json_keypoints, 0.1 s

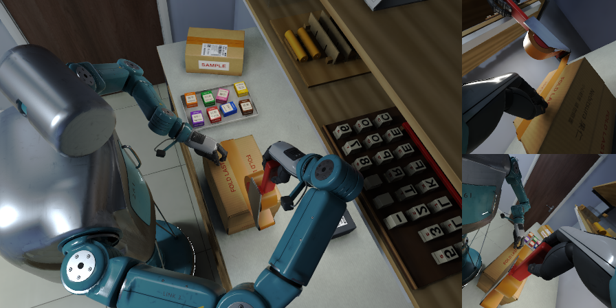R 456 -143 474, -11 9 -99, -7 99 10, 17, tips 16 31 124, 22 62 126, 4 62 125. L 381 52 222, 36 -24 -90, -74 52 -43, 0, tips 11 -44 123, 21 -49 125, 4 -57 126. Base. Camera 229 -423 1161, 19 45 -87, 95 -32 4
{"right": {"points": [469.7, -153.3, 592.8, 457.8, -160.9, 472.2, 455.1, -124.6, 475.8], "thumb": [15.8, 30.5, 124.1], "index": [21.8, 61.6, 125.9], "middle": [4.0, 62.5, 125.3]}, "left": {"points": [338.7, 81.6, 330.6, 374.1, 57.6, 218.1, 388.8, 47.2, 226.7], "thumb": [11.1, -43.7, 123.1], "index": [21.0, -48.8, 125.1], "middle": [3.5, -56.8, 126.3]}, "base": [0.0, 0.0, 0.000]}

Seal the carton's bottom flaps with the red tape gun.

{"right": {"points": [462.9, -157.1, 605.5, 456.8, -161.1, 485.2, 455.5, -139.6, 486.5], "thumb": [18.4, 53.0, 116.4], "index": [19.8, 44.9, 119.5], "middle": [4.3, 55.4, 122.1]}, "left": {"points": [361.3, 107.7, 360.5, 357.5, 113.2, 231.8, 417.7, 47.8, 261.4], "thumb": [13.1, -0.7, 125.1], "index": [24.0, -94.8, 126.1], "middle": [3.5, -97.8, 125.3]}, "base": [-0.1, 0.1, 0.000]}
